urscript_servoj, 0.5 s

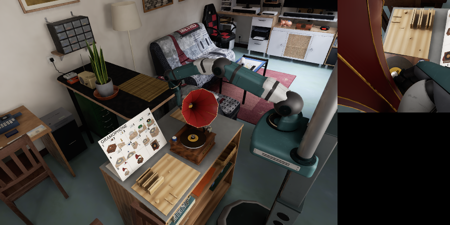R joints -1 66 51 93 -61, 577 -16 334, -64 -53 -55, 3 70 -71, 50, tips 15 14 124, 24 81 126, 6 78 126. Torso joints 925. Base. Camera -7 891 1107, 52 -60 -60, -79 -61 -7
servoj([-0.0116, 1.1528, 0.8910, 1.6184, -1.0651])
rq_move(122)
set_thumb([0.015, 0.014, 0.124])
set_index([0.024, 0.081, 0.126])
set_middle([0.006, 0.078, 0.126])
set_torso([0.925])
set_base([0.000, 0.000, 0.0000])

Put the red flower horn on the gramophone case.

servoj([-0.0079, 1.1784, 0.8832, 1.6035, -1.0700])
rq_move(161)
set_thumb([0.017, 0.051, 0.114])
set_index([0.023, 0.062, 0.123])
set_middle([0.005, 0.059, 0.120])
set_base([0.000, 0.000, 0.0003])
